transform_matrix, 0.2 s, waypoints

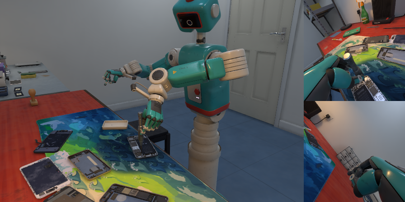R 409 -220 864, 67 3 -74, 74 4 67, 0, tips 14 29 53, 12 32 82, 4 29 49, -6 27 43, -15 25 40. L 474 223 831, 46 -16 -87, -31 -95 1, 4, tips 10 -21 83, 10 -41 83, 4 -29 42, -6 -27 38, -14 -27 34. Camera 745 728 1108, -49 -81 -31, -85 52 -1
right matrix: -0.049 0.741 0.670 0.409 0.999 0.036 0.033 -0.220 0.000 0.671 -0.742 0.864; gripper: 0.000; thumb: 0.014 0.029 0.053; index: 0.012 0.032 0.082; middle: 0.004 0.029 0.049; ring: -0.006 0.027 0.043; little: -0.015 0.025 0.040
left matrix: 0.832 -0.309 0.462 0.474 -0.266 -0.951 -0.157 0.223 0.488 0.008 -0.873 0.831; gripper: 0.004; thumb: 0.010 -0.021 0.083; index: 0.010 -0.041 0.083; middle: 0.004 -0.029 0.042; ring: -0.006 -0.027 0.038; little: -0.014 -0.027 0.034

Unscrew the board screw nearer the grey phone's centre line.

right matrix: -0.049 0.741 0.670 0.409 0.999 0.036 0.034 -0.220 0.001 0.671 -0.742 0.864; index: 0.012 0.031 0.082; little: -0.014 0.026 0.040
left matrix: 0.863 -0.156 0.480 0.475 -0.133 -0.988 -0.083 0.222 0.487 0.008 -0.873 0.831; gripper: 0.000; thumb: 0.011 -0.033 0.079; index: 0.012 -0.031 0.080; middle: 0.004 -0.029 0.043; little: -0.013 -0.027 0.034
